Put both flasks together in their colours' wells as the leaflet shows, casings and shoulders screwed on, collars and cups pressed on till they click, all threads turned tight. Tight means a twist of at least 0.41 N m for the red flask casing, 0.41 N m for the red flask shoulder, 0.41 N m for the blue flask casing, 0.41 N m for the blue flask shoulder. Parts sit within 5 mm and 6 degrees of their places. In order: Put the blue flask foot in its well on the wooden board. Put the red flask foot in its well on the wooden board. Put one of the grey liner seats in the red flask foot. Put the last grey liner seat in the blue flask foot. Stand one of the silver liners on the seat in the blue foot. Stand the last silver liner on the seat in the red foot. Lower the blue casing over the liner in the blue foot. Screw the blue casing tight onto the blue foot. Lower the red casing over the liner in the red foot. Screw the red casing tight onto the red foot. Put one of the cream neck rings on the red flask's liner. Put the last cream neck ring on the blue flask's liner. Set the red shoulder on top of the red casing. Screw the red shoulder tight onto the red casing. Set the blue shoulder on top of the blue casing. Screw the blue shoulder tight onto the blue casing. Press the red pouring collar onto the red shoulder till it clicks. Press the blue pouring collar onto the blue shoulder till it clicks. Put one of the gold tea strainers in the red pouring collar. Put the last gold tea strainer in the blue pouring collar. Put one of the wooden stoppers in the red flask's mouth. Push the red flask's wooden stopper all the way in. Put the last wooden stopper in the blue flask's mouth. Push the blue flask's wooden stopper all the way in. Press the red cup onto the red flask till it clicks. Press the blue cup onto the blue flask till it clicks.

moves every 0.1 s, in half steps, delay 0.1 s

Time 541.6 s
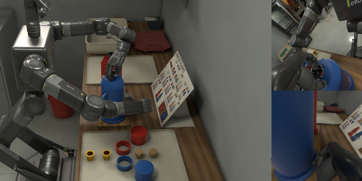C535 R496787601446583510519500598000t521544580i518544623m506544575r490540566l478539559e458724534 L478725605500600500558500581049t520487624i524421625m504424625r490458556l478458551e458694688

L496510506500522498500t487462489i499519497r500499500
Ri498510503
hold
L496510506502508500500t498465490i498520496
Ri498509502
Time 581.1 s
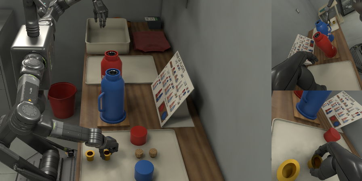C535 R474789525500600500558500582030t515524625i524568625m506569625r490540566l478539560e400701484 L450704727500600500450500587076t515499624i524408625m507407625r490460565l479461560e376695758

Ri499495499m500494498l501500497
Rt501510498i499493499m500493498r500500497l501500497
Rr500500497
Rr500500497l501500498
Rt501511498r500500497l500500498
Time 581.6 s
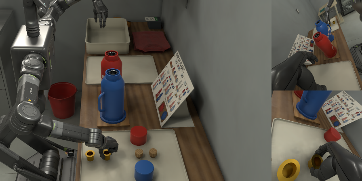C535 R474789525500600500558500582028t515524624i523567626m506567625r490540560l479539555e400701484 L450704727500600500450500587076t515499624i524408625m507407625r490460565l479461560e376695758

hold
Rr500501497l500500498
R502484502
R502458504
R500432518r500501498l500501499
R501412538498498502500
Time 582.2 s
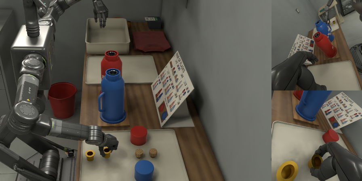C535 R474784526500600500558500581028t515524624i523567626m506567625r490541558l479539553e398700483 L450704727500600500450500587076t515499624i524408625m507407625r490460565l479461560e376695758

R501406556
R502408566498500504500r499501499l500501499
R502412574
R503414577498500504500
R504414575496500502500
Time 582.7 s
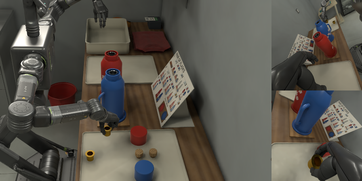C535 R474761541498600498557503582028t515524624i523567626m506567625r490542556l478541551e397699483 L450704727500600500450500587076t515499624i524408625m507407625r490460565l479461560e376695758

R502412574496500502500
R502412574498500504500e555482513 Le500500502
R502412574498500504500
R504410575
R501412578498500504500
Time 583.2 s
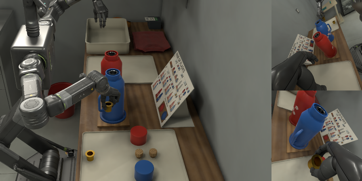C535 R474738561497600494557507582028t515524624i523567626m506567625r490542556l478541551e409696486 L450704727500600500450500587076t515499624i524408625m507407625r490460565l479461560e376695758

R502414574
R502412574498500502500
R502414576498500502500
R501418580496500504500e573440556
R501432586
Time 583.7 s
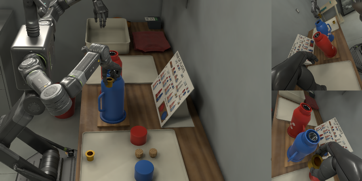C535 R474716581494600492557510581028t515524624i523567626m506567625r490542556l478541551e429686495 L450704728500600500450500587076t515499624i524408625m507407625r490460565l479461560e376695758

R502446597496500502500
R501466606496500504500
R503482611496500504500
R503494611496500504500e558458597
R501498610
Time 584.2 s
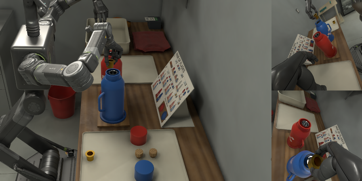C535 R475706611491599487557516581028t515524624i523567626m506567625r490542556l478541551e451670521 L450704728500600500450500587076t515499624i524408625m507407625r490460565l479461560e376695758

R501498610498500502500
R500500612496500502500
R501500610496500504500e528474615
R500498612496500504500
R501498608
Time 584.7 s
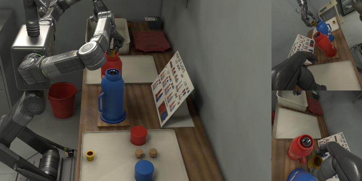C535 R475706640488598482556522580028t515524624i524567626m506567625r490542556l478541551e460663551 L450705728500600500450500587076t515499624i524408625m507407625r490460565l479461560e376695758

R499498604498500502500
R499506586498500502500
R499520554
R500524524
hold
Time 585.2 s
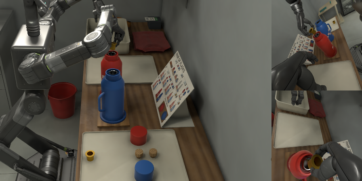C535 R475709660486597480556524579028t515524624i524567626m506567625r490542556l478541551e461665571 L450705728500600500450500586076t515499624i524408625m507407625r490460565l479461560e376695758

hold
hold
hold
hold
R498498498
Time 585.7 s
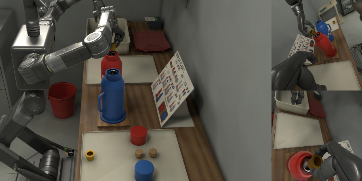C535 R475709660486597481556524579028t515524624i524567626m506567625r490542556l478541551e461665571 L450704728500600500450500587076t515499624i524408625m507407625r490460565l479461560e376695758

R496498496
hold
R496498496
hold
hold
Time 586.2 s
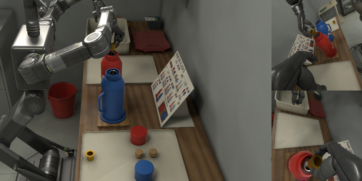C535 R475709659486597481556523579028t515524624i523567626m506567625r490542556l478541551e461665570 L450704728500600500450500586076t515499624i524408625m507407625r490460565l479461560e376695758

R497506494502500500500
R495514492504500498500e501500488
R493516489504502498500
R493514489504500498500
R495514494504500500500t502511498i499493498m500495499r500501500l500501500
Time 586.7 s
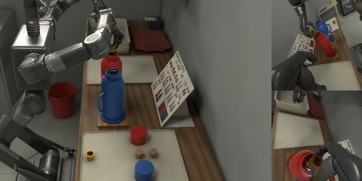C535 R473713658487598483556521580028t515524624i523567626m506567625r490542556l478541551e462665567 L450704728500600500450500587076t515499624i524408625m507407625r490460565l479461560e376695758

R500510498
R502506502
R504504504
R504504502
R502502500502500498500
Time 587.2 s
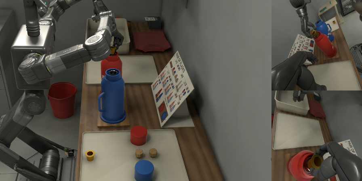C535 R474715659487598484556520580028t516524624i523567625m506567625r490543556l478542551e462667567 L450704728500600500450500587076t515499624i524408625m507407625r490460565l479461560e376695758

R498502498509500493500
R497500492517500487500
R493502487521500486500
R491502487521500486500
R493504489517500487500
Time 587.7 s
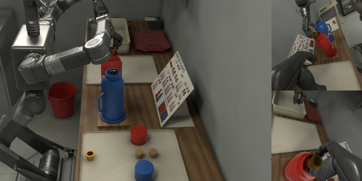C535 R474716658497600498558504582028t516524624i523567625m506567625r490543556l478542551e463668559 L450704728500600500450500587076t515499624i524408625m507407625r490460565l479461560e376695758

R495504492513500491500
R494506496
R498506498
R498504498
hold
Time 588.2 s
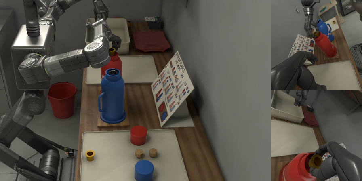C535 R473718658501600504558497582028t516524624i523567625m506567625r490543556l478542551e463669556 L450704728500600500450500587076t515499624i524408625m507407625r490460565l479461560e376695758

hold
Rt500506499i500497499m500498499
R498496498t500499500i500499500m500499500
R498494498i500501500m500501500
Rt500498500i500502500m500502500
Rt500498500i500502500m500502500
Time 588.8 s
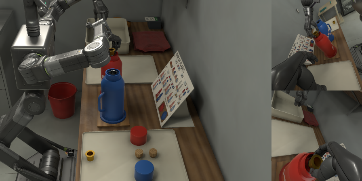C535 R473717658501600503558497582031t516522624i524568626m506568626r490543556l478542551e463669556 L450704728500600500450500587076t515499624i524408625m507407625r490460565l479461560e376695758

R500496498t500497500i500503500m500503500
Rt500492500i500509500m500509500r500499504l501498502
R498492496t500488500i500514500m500514500l500499503
R497476484t500487500i500514500m500514500r500498507l501498505e491482485
R495460465t500492500
